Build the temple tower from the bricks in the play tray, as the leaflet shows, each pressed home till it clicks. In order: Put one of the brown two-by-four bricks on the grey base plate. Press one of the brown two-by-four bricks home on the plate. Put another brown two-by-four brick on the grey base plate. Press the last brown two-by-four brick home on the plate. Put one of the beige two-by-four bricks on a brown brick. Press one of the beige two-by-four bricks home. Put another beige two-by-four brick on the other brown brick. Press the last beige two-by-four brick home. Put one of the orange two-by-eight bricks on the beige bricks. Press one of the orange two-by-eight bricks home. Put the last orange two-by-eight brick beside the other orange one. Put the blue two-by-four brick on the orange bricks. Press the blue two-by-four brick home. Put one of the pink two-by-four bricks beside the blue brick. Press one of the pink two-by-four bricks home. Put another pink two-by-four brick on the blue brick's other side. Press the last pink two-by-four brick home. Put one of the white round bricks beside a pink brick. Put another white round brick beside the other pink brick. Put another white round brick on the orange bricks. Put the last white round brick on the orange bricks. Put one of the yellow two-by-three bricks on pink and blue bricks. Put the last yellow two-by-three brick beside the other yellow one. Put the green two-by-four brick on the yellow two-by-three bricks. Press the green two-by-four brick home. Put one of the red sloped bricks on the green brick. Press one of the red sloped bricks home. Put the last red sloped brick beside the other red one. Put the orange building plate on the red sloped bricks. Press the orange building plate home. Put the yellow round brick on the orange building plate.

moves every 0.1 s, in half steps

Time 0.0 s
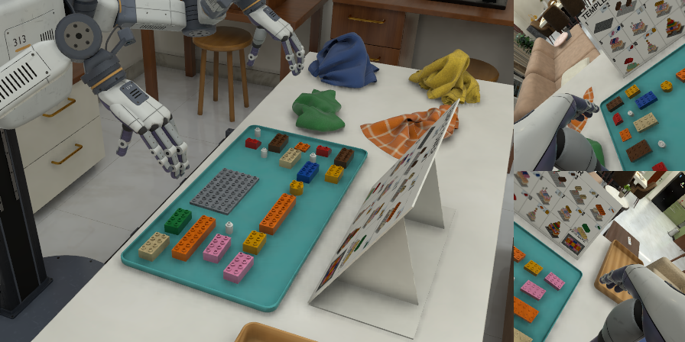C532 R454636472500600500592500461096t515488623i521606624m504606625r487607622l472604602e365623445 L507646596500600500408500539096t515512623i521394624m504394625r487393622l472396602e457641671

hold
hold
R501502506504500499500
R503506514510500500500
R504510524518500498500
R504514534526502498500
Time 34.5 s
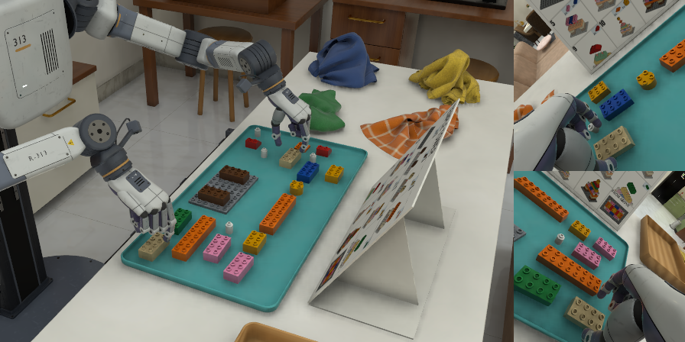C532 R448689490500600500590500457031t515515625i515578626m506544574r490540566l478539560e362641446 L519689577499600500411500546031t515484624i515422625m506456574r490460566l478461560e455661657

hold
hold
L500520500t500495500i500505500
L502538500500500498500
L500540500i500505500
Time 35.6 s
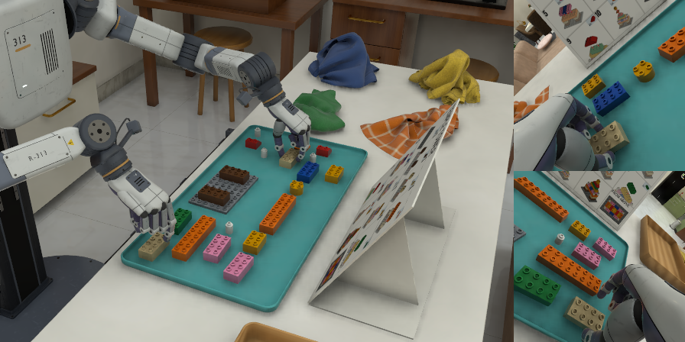C532 R448689490500600500590500457031t515515625i515578626m506544574r490540566l478539560e362641446 L520696577500600500411500545017t516476625i515432626m507456574r490460566l478461560e454663658

L500498500t500488497i501512496m500500498r500499498l501499498
L498486500t501480494i503520493m500500497r500500497
L496472499500504500500t502477494i504521493m500500497l501499497
L488464491500518500500t502477493i504521493m500500497r500500497
L476464483500534500500m500500497r500500497l500500498
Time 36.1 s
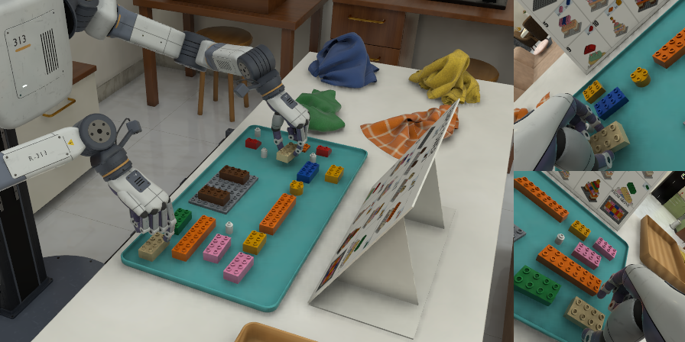C532 R448689490500600500590500457031t515515625i515578626m506544574r490540566l478539560e362641446 L518691576500600500415500552015t515475624i517434625m507456570r490460562l479460556e455662658

L466470477500546500500m500500497r500500497l500500498
L459474473500554500500m500500497r500500497l500500498
L458478471500556500500
L458484471500558502500t503479494m500500497r500499497l500499498
L456488471500558502500
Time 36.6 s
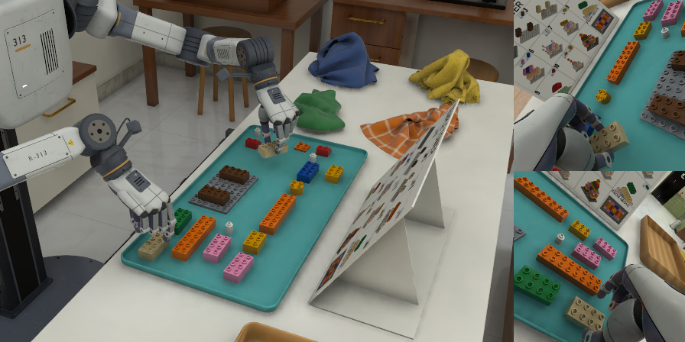C532 R448689490500600500590500457031t515515625i515578626m506544574r490540566l478539560e362641446 L507685569500600500449500586015t515474624i517434625m507456566r490459558l478460553e456659659

L456490469498558500500m500500497r500499498l500499498
L456490469498558500500
L456492471500558502500
L456494471500558502500m500499499r500499499l500499499
L458496471500556500500
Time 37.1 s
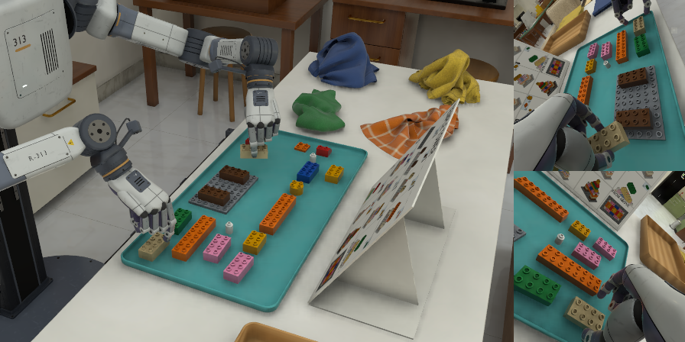C532 R448689490500600500590500457031t515515625i515578626m506544574r490540566l478539560e362641446 L496683562500600500498500600015t516474624i517434625m507456563r490458557l478458551e458658654

L458498469500558500500
L458500471500556500500
L464502476500550500500
L471502480500540500500
L478506487500528502500
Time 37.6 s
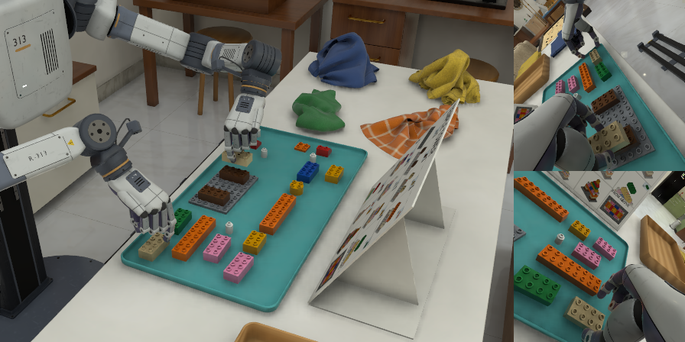C532 R448689490500600500590500457031t515515625i515578626m506544574r490540566l478539560e362641446 L487683555500600500540500592015t516474624i517434625m507455563r490458556l478458551e460658644

L486508491500518502500
Lt504478494r499499499
L498502499
L500500500500500500500
hold
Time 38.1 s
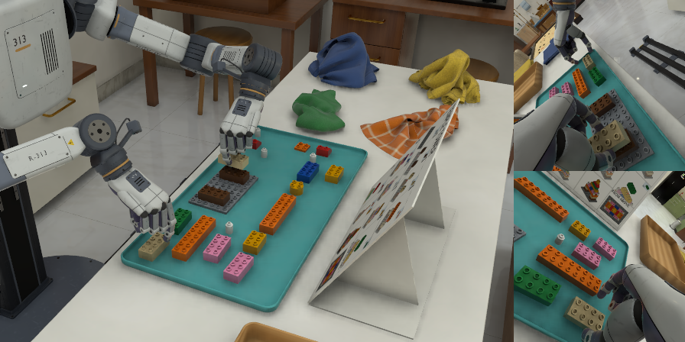C532 R448689490500600500590500457031t515515625i515578626m506544574r490540566l478539560e362641446 L485684555500600500545500589015t517474624i517434625m507455563r489457556l478458551e461658642

hold
L500512500500500498500
L502522500
L502524501500498498500e496504509
L502516500
L500510498
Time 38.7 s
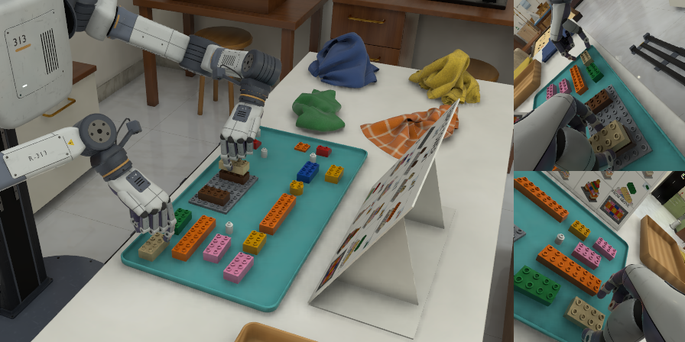C532 R448689490500600500590500457031t515515625i515578626m506544574r490540566l478539560e362641446 L486688555501600500544500590015t517474624i517434625m507455563r489457556l478458551e460659643

hold
L501504498
L504502501
L503502503
L499502506
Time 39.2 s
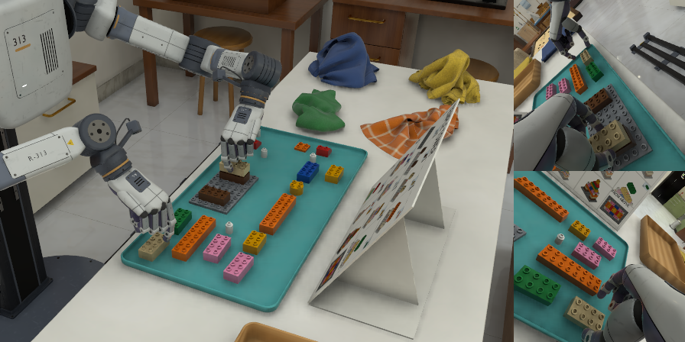C532 R448689490500600500590500457031t515515625i515578626m506544574r490540566l478539560e362641446 L486689555501600500544500590015t518474624i517434625m507455563r489457556l478458551e460660643

L497500505
L494500501
L497500497
L501502494
L501504498t501478493
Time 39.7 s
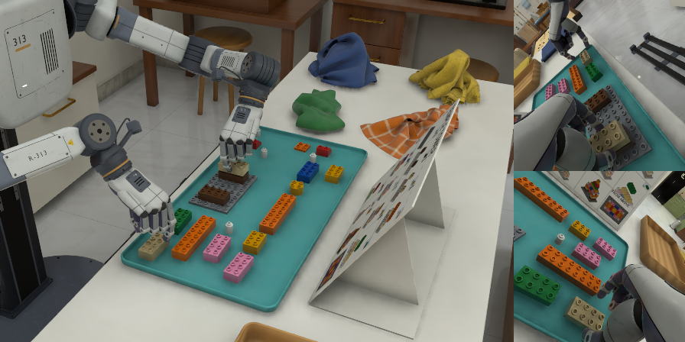C532 R448689490500600500590500457031t515515625i515578626m506544574r490540566l478539560e362641446 L485689555501600500544500590015t518474624i517434625m507455563r489457556l478458551e460660643

L502506501
L503508503
hold
L502508501500500500500
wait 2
L502504501t500489497i500511497
L502502501t500501500i500501500
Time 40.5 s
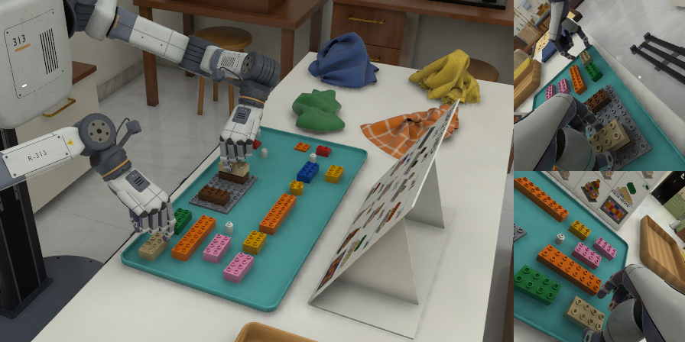C532 R448689490500600500590500457031t515515625i515578626m506544574r490540566l478539560e362641446 L486689555501600499544500590016t517475624i516433625m507455563r489457556l478458551e460660643

L502498501t500502500i500498500
L500490500t500504500i501496500
L500476500t499509500i500491500m500501503r500501502l500501501
L501464504i499490500m500501506r501503503l501502505
L511474528t499505500i499494500r500502506l500501503
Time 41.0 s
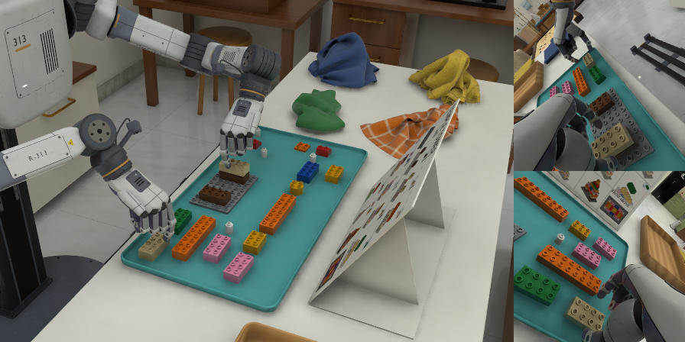C532 R448689490500600500590500457031t515515625i515578626m506544574r490540566l478539560e362641446 L486684555501600499544500590030t517484624i516423625m507456567r490459558l478460554e460658643

L520492551t499502500i499498500m500500506r500501504l501502505
L516510541t499500500m500500506l501501504
L506522519t499500500r500500502
L501530504r500500502
L503534503r500500502l500500502
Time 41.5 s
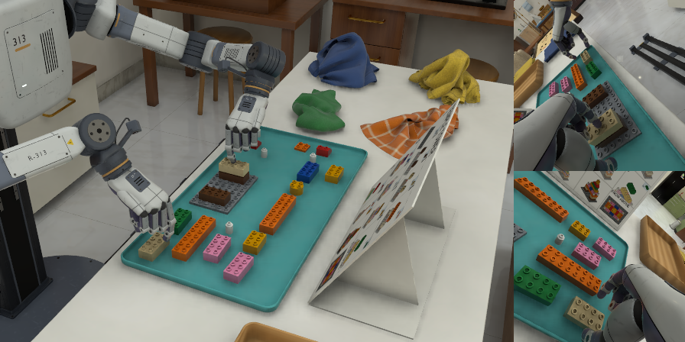C532 R448689490500600500590500457031t515515625i515578626m506544574r490540566l478539560e362641446 L488686562501600498544501590030t516484624i516423625m507456574r490460563l479461558e459659648

L506544509i499499500r500500502
L507548511r500500502
L506546509r500500502
L505546505
Li500501502
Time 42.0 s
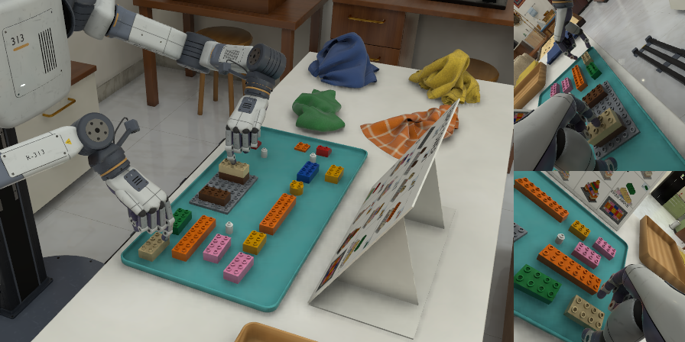C532 R447689490500600500590500457031t515515625i515578626m506544574r490540566l478539560e362641446 L488687563500600494544505589031t515484624i515421624m507456574r490460566l478461560e458660649

Li500501502
hold
Li500501502
hold
Rt500505500i500494500 L505532503i501501502
R508506498 L504508499
R507516496t500505500i500494500 L503492497
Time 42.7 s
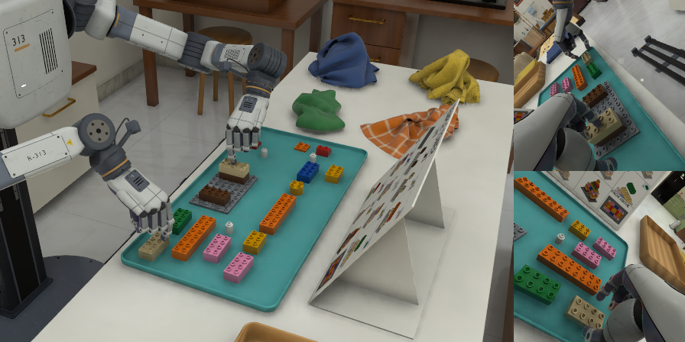C532 R447689490500600500590500457025t515519625i515574626m506544574r490540566l478539560e362642446 L489687563500600496544504590031t515484624i515421626m507456574r490460566l478461560e459660649

R503532497t500505500i500494500 L501482496
R500534500i500494500 L500472498503498497500i500502500
R498528500t500504500i500494500 L503468497501492498500i500500499
R500518500t499505500i500494500 L513470495502482500500
R500510500t499504499i500495499 L522474491502470501500
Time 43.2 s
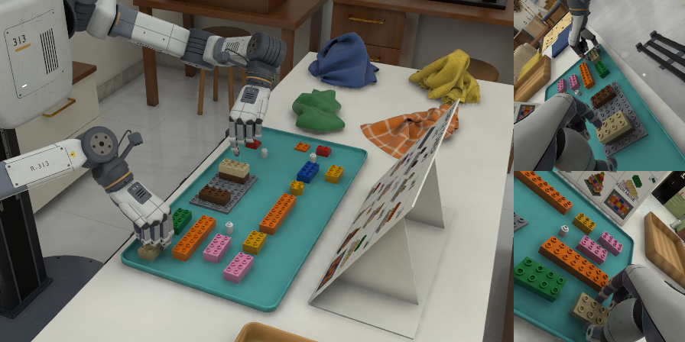C532 R448696490500600500590500457017t515523625i515567626m506544574r490540566l479539560e361644447 L490681562501600499539500592030t515484624i516423626m507456574r490460566l478461560e460657648

R500496502t501512497i502487496m500500498r500500498l500500498 L530476487500460500500
R500482502500498500500t502521494i503480493m500500497r500500497l501500497 L538478485500450500500e505486505
R507468511500490500500t503524493i504478492m500500497r500500497 L541480484500444500500e505486505
R516464525500474500500t502524493i503477492m500500497r500500497l501501497 L543484484500442500500
R526468539500460500500m500500497r500500497 L543488482500442500500
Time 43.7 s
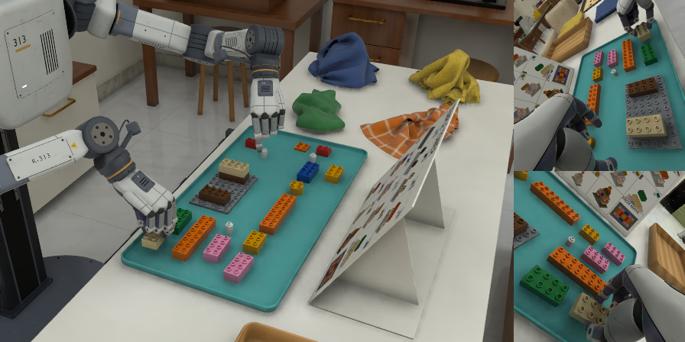C532 R450690494500600500595500468015t515525624i515565625m506544570r490540562l479540556e362642447 L501675558501600500491500600031t515484624i516422626m507456574r490460566l478461560e462653648

R532472548500450500500m500500497r500500497l501500498e523484503 L541490482500444500500
R533478552500444500500m500500497r500500497l500500498e528484506 L541492482500444498500
R533482554500442500500e530488507 L541492482500442498500
R534486556500442500500m500500497r500501497l500500498e535490510 L541494482500442500500
R536488557502442500500e540490513 L543496482500442500500
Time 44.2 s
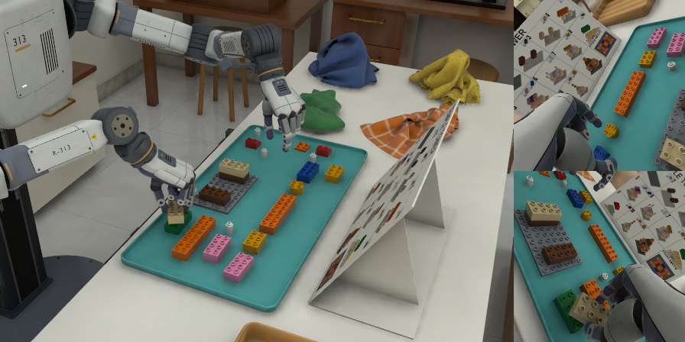C532 R459685507500600499598501518015t515525624i515565625m507544566r490540558l479540553e371639448 L511673553500600500443500582031t515484624i516422626m507456574r490460566l478461560e463652643

R535492553502442500500m500500497l500501498 L543500484500444500500
R535492553502442500500 L541500484500444498500
R536492555500442498500m500501498r499501499 L538500485500446498500
R536494555500442498500 L532504486500454500500
R534498556500440500500 L524506488500466500500
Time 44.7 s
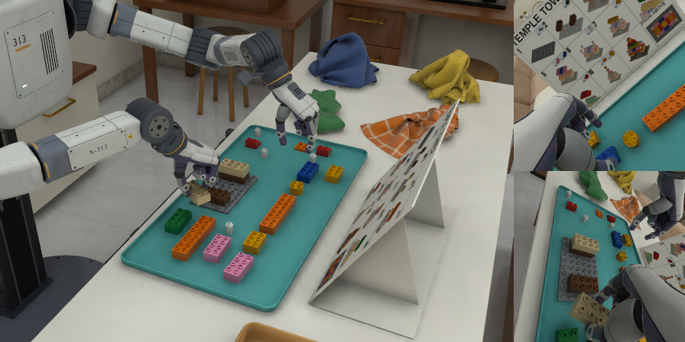C532 R467683520500600499580500560015t515525624i515565625m507545563r490541556l478541552e384638455 L520673550500600500414500552031t515484624i516422626m507456574r490460566l478461560e465650633

R534498556500440500500r500502499l500501499 L517508492500478500500
R530500550500446500500 L510508498500488498500
R526502543502456500500 L504504499500494498500
R520506532502466500500
R513508522500476500500
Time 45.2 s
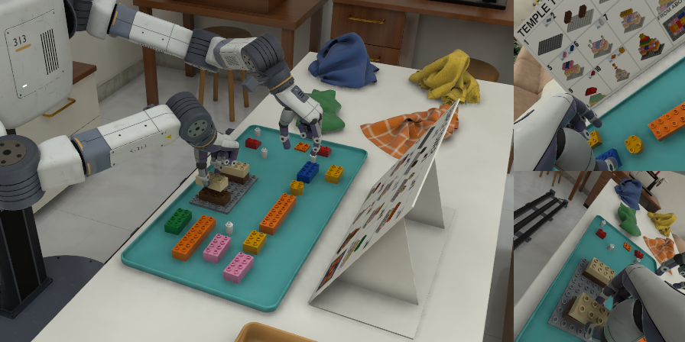C532 R474683532500600500547500588016t515525624i515565625m507545563r490543556l478542551e397641465 L523674548500600500409500542031t515484624i516422626m507456574r490460566l478461560e465650630

R507508511500488498500
R503504503500496498500
hold
R500500500
hold
R500502500
R502512501500498502500
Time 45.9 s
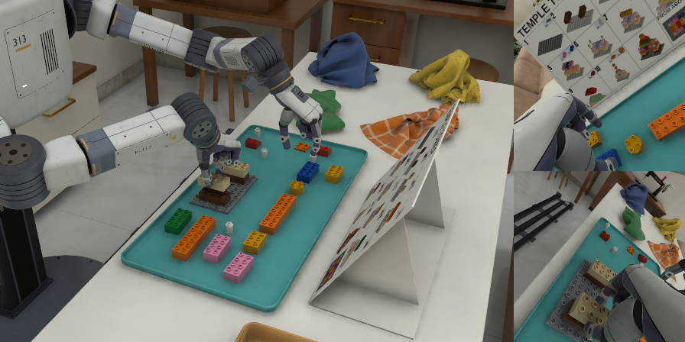C532 R475684533500600500542500591016t515525624i515565625m507545563r490543556l478542551e399641467 L523674548500600500409501542031t515484624i516422626m507456574r490460566l478461560e465650630

R502522501
R502522501499498502500
R502516500
R500510502
R500506502
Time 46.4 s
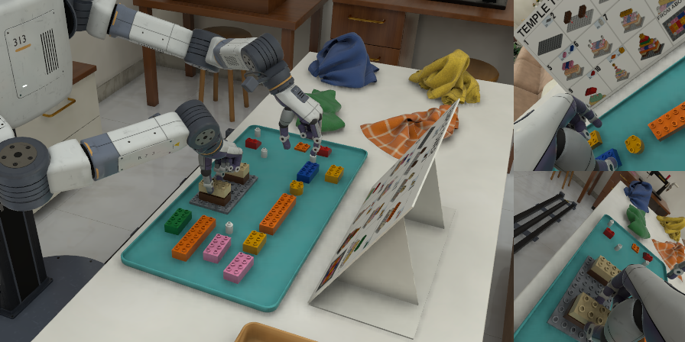C532 R476689533499600499541501591016t515525624i515565625m507545563r490543556l478542551e400643469 L523674548500600500409501542031t515484624i516422626m507456574r490460566l478461560e465650630

R499502502e500494498
R496504499
R497504497
R501502494
R503502495
